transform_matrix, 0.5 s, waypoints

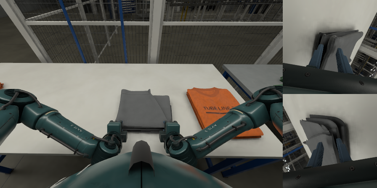R 366 -115 860, 76 1 -65, -65 1 -76, 32. L 365 100 861, 76 -1 -65, 65 -1 76, 32. Base. Head 0 45. Camera 110 0 1335, 71 0 -71, 0 -100 0
right matrix: -0.002 -0.648 0.762 0.366 -1.000 0.011 0.007 -0.115 -0.013 -0.762 -0.648 0.860; gripper: 0.032
left matrix: 0.013 0.653 0.757 0.365 1.000 -0.009 -0.009 0.100 0.001 0.757 -0.653 0.861; gripper: 0.032
base: 0.000 0.000 0.000
head: 0.001 0.784

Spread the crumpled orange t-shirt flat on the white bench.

right matrix: -0.005 -0.801 0.599 0.358 -1.000 0.011 0.007 -0.115 -0.012 -0.599 -0.801 0.879; gripper: 0.036
left matrix: 0.014 0.805 0.593 0.357 1.000 -0.010 -0.010 0.100 -0.002 0.593 -0.805 0.880; gripper: 0.036
